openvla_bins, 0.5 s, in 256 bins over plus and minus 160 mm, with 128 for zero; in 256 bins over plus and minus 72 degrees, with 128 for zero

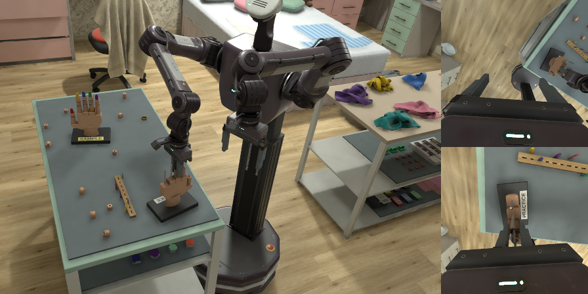R -159 87 1486, -10 80 59, -62 -51 60, 21. L 62 25 1190, -10 80 59, -80 -42 43, 110. Base. Camera 1978, 10 -80 -59

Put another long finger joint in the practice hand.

130 116 118 128 128 128 76 128 128 128 128 128 128 255 128 128 128
